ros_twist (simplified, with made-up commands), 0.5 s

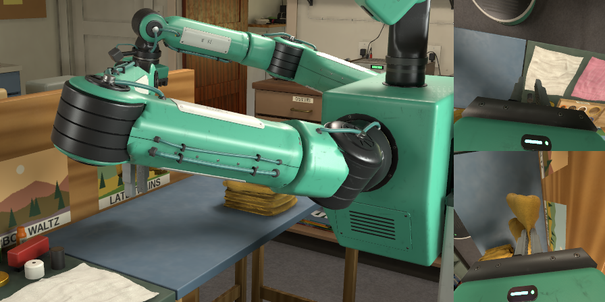R 702 7 287, 17 -1 -99, 99 0 17, 7. L 472 289 204, 1 1 -100, 2 100 1, 24. Base. Camera -301 1153 579, 53 -81 -25, -84 -55 1

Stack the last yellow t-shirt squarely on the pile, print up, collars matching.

right_twist: {linear: {x: -0.001, y: -0.003, z: 0.001}, angular: {x: 0.00, y: 0.00, z: 0.00}}
right_gripper: {position: 0.007}
left_twist: {linear: {x: -0.001, y: -0.002, z: 0.001}, angular: {x: 0.00, y: 0.00, z: 0.00}}
left_gripper: {position: 0.024}
cmd_vel: {linear: {x: -0.065, y: -0.246}, angular: {z: -0.002}}
